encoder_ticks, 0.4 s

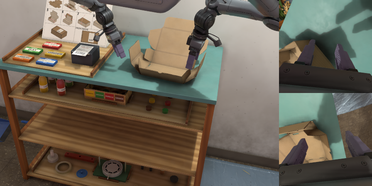R joints 40 42 -74 114 -77 -36 59, 309 -136 155, -1 14 -99, -100 -1 1, 94. L joints 21 56 -56 97 -53 -11 65, 346 246 88, 0 -42 -91, 67 67 -31, 50. Torso joints 715. Base. Camera -1023 -435 860, 77 32 -55, 40 -92 2
2505,2524,1209,3344,1169,1640,2720,94,2287,2686,1405,3147,1442,1923,2782,50,715,0,0,2048

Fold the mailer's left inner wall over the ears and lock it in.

2712,2420,1052,3117,1251,1800,2671,94,2301,2603,1475,2962,1394,2070,3009,52,715,0,0,2048
